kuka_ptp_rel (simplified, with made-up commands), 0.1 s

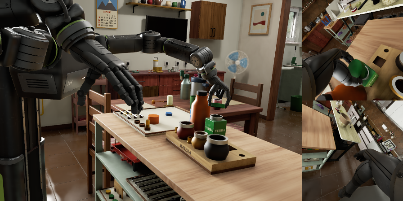R joints 71 115 -56 133 87 -64 36, 355 -424 313, 2 1 -100, 98 -18 1, 81, tips 13 -17 100, 18 95 101, 3 95 102, -10 96 99, -24 93 82. L joints 99 39 -107 84 73 -60 67, 635 195 191, -10 -12 -99, -97 -21 12, 50, tips 13 -6 104, 20 -69 105, 5 -69 105, -8 -35 48, -18 -34 44. Torso joints 797. Base. Camera 479 -873 426, -11 97 -21, 99 12 4

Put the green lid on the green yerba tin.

L: PTP_REL {A1 -0.21, A2 -0.08, A3 0.10, A4 -0.20, A5 -0.10, A6 0.07, A7 -0.05}
L: GRIP(34.8)
